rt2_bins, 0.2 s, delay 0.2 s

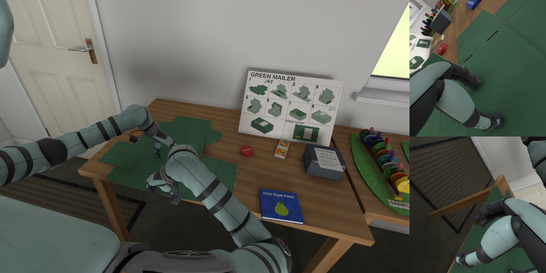R 412 -44 800, 20 -7 -98, 6 100 -6, 58, tips 13 4 105, 18 74 105, 3 75 105. L 608 27 774, 0 -1 -100, -19 98 -1, 56, tips 14 -5 104, 18 -73 105, 4 -73 105. Base. Camera 42 -263 1323, 79 19 -58, 26 -97 3

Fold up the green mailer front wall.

0 126 126 114 129 129 133 70 128 128 128 128 128 128 128 128 128 128 128 128 128 128 128 77 128 128 128 128 128 128 128 128 128 128 128 128
